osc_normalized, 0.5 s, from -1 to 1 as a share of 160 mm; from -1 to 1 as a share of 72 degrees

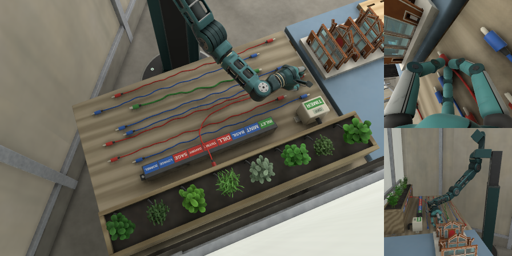R 293 548 16, -42 58 -70, 41 -56 -72, 7, tips 0 -15 153, 9 5 152, -9 5 152. Base. Camera 938 197 1057, -36 -6 -93, -6 100 -4

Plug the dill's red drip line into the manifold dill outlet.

[0.018, -0.018, 0.147, 0.000, 0.000, 0.000, 1.00, 0.000, 0.000, 0.000, 0.000, 0.000, 0.000, 0.000, 0.000, 0.000, 0.000, 0.000, 0.000]
